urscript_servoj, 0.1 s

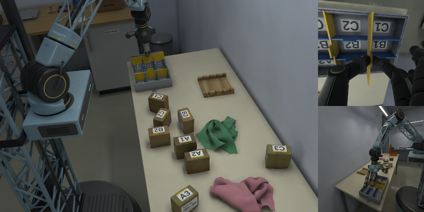R joints -46 46 20 97 -20 31 -22, 414 654 122, 2 17 -99, -12 98 17, 0, tips 0 -11 175, 30 95 176, 0 8 178, -30 106 171. Torso joints 557. Camera 502 -1017 1019, -3 79 -61, 100 -4 -9
servoj([-0.7981, 0.7971, 0.3512, 1.6955, -0.3432, 0.5490, -0.3814])
rq_move(255)
set_thumb([0.000, -0.011, 0.175])
set_index([0.030, 0.095, 0.176])
set_middle([0.000, 0.008, 0.178])
set_ring([-0.030, 0.106, 0.171])
set_torso([0.557])

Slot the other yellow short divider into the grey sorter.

servoj([-0.8028, 0.8029, 0.3472, 1.6986, -0.3459, 0.5395, -0.3769])
set_thumb([0.000, 0.013, 0.161])
set_middle([0.000, -0.031, 0.152])
set_ring([-0.030, 0.108, 0.171])
